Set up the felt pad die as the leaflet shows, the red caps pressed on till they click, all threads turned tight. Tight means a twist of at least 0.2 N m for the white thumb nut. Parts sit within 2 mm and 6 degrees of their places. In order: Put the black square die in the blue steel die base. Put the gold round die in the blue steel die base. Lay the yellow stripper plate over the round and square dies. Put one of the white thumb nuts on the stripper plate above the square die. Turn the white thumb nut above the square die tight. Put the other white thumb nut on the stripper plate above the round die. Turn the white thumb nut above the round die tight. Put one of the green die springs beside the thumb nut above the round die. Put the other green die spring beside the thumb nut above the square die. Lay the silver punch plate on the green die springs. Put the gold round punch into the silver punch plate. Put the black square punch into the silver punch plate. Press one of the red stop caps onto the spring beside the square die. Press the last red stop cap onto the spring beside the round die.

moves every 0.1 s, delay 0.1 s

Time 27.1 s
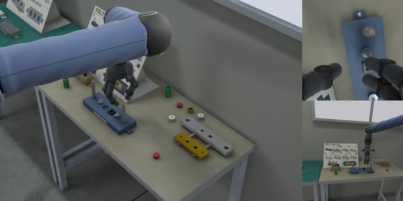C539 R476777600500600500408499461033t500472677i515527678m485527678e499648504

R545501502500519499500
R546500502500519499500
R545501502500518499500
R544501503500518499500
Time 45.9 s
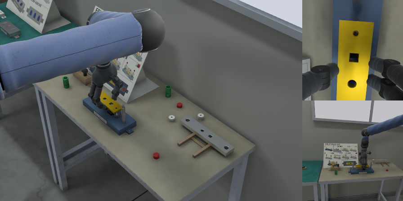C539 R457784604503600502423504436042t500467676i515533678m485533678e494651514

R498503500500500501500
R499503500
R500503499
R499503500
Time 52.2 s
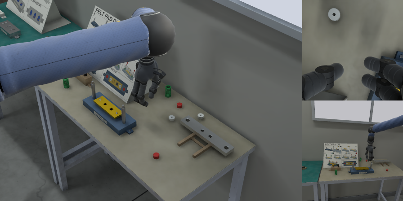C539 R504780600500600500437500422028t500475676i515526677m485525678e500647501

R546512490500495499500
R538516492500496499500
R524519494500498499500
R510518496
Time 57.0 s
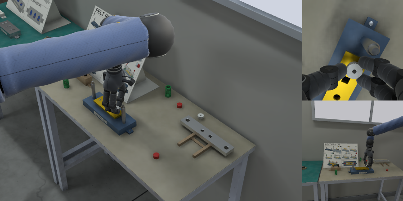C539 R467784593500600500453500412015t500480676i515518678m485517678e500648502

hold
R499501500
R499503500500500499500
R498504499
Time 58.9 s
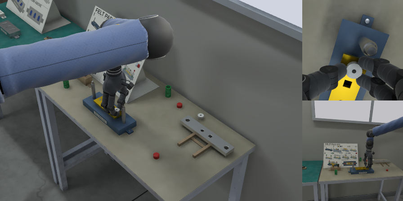C539 R467787593500600500437500422015t500480676i515518678m485517677e499651503

R497499500500517499500
R497499500500511500500
hold
Ri500493497m500496499
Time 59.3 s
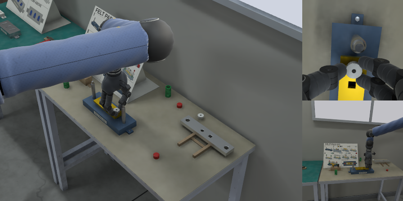C539 R467787593501600500424500435015t500480676i515518678m485516677e500653503

hold
R499498500
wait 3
R499498499
hold
hold
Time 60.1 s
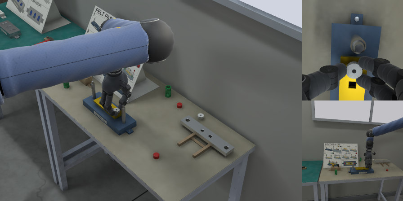C539 R467787593500600500424500435015t500480676i515518678m485517678e500653502

hold
Ri500493498
Rt500504498i500497499m500498499
Rt500499500i500501500m500501500
Rt500498500i500502500m500502500
Rt500497500i500503500m500503500
Rt500496500i500504500m500504500
Rt500493500i500507500m500509500
Rt500495500m500507500
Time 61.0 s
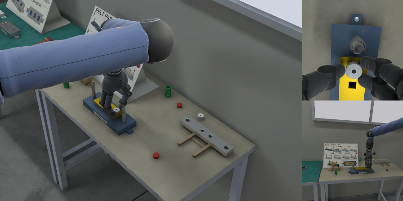C539 R467787593500600500424500435023t500475677i515522678m485521678e500653502

hold
Rt500499500
Rm500501500
R495499497
R489499494501500500500
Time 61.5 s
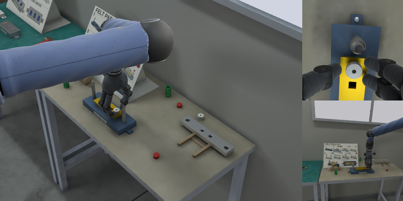C539 R467787593500600500424500435033t500471677i515527678m485527678e500653502

R491499487
R499499481
R499499476t500504499
R490499475t500506499
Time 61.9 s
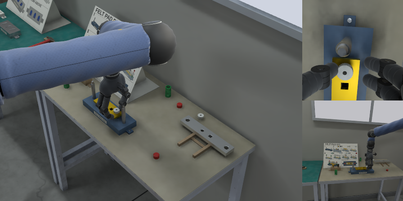C539 R465787588501600501424501435039t500466678i515527678m485527678e502653496

R477499483t500508498
R468499497t500510498
R471498515t500507498e491501525
R484499530
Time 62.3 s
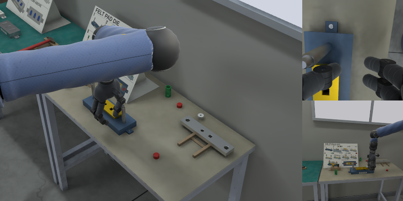C539 R457787583501600501423501436031t500473676i515527678m485527678e501654499

R501499531t500498500
R516498522t500497501
R522498506t500497501
R521498493
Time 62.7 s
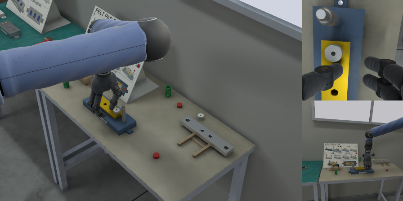C539 R459787594500600500424500436032t500472676i515527678m485527678e499654504

R515498483
R511499477
R501499474e508499483
R490499474t500507499e506499487
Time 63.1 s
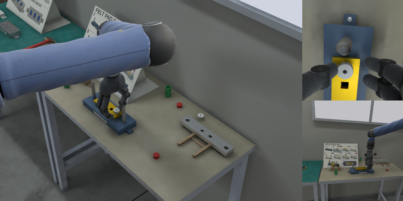C539 R465787588500600501424501435039t500466678i515527678m485527678e502653496

R477499484t500508498
R467499497t500509498
R471498515t500507498
R483499529t500502500
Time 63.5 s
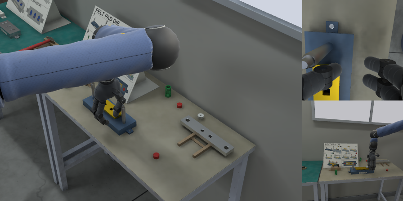C539 R457787583501600501423501436031t500474676i515527678m485528678e501654499

R501499530t500498501
R516498522t500496501
R522498507e501498498
R520498493
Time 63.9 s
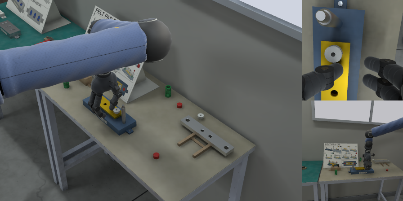C539 R459787594500600500424500436033t500472676i515527678m485528678e499654504

R515497483
R511499477
R501499475t500504499
R489499474t500507499
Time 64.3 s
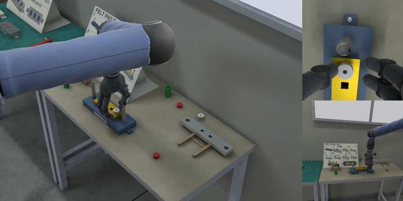C539 R466787588500600501424501435039t500466678i515527678m485528678e502653496

R477499483
R467499496t500510498e496503512
R470498514t500508498e490501524
R483499529t500502499e488503529
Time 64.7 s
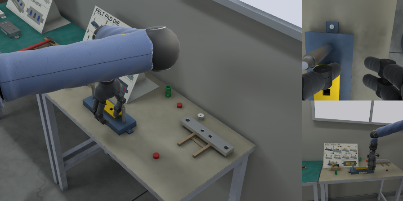C539 R457787583501600501423501436031t500473676i515527678m485528678e501653499

R500499530t500498500e490501523
R515501522t500496501
R523496508
R520498492
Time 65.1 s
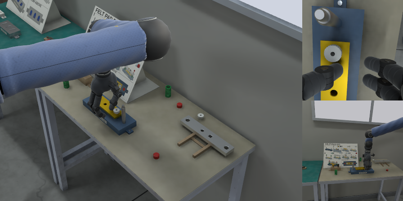C539 R459787594500600500424500435033t500472676i515527678m485528678e499653505

R515498482
R511498477
R501499475t500505499
R489499475
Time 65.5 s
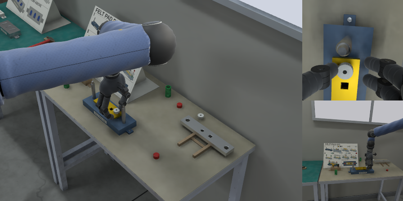C539 R466787588500600501424501435039t500466678i515527678m485528678e502653496

R477499484t500508498
R467499496t500510498
R470498514t500508498
R482499529t500502500e487500532
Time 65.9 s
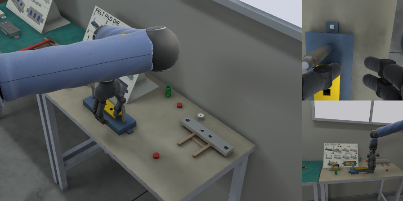C539 R457787583501600501423501436031t500474676i515527678m485528678e501654499

R500499531t500498500e489498526
R516499523t500496501e495500513
R523498506e502502497
R521498492e506500487
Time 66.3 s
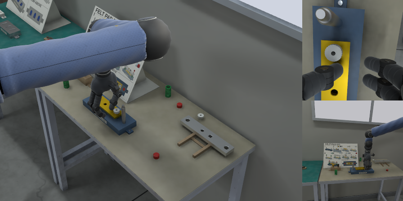C539 R459787594500600500424500435032t500472676i515527678m485528678e499653505

R515497482
R510499477
R501499475t500504499
R489499475t500507498
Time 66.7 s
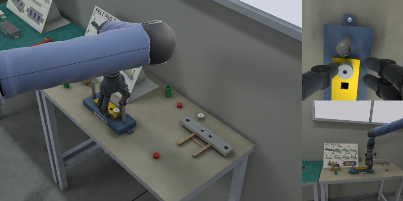C539 R465787588500600501424501435039t500466678i515527678m485528678e502652497

R477499483t500508498
R467499496t500510498
R470499514
R482499529e488501531
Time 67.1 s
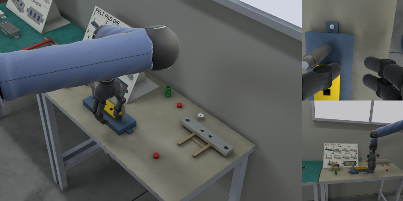C539 R457787583501600501423501436031t500473676i515527678m485528678e501654499

R501499530t500498500
R516498522t500497501
R522497506
R520498493
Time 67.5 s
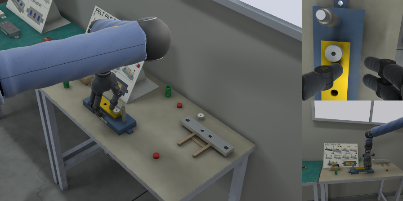C539 R459787594500600500424500436033t500472676i515527678m485528678e499653504

R516499491
R514499497
R509499502
hold
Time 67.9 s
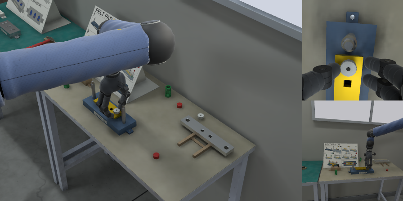C539 R466787593500600501424501435034t500471677i515527678m485528678e500653501

hold
hold
hold
R494499496
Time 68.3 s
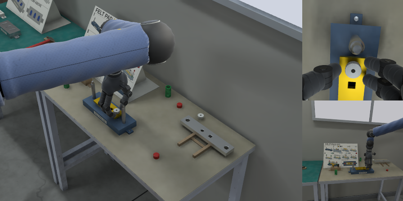C539 R467787593500600501424501435034t500471677i515527678m485528678e500653501

R490499492499501500500
R495499485
R501498479
R496499475
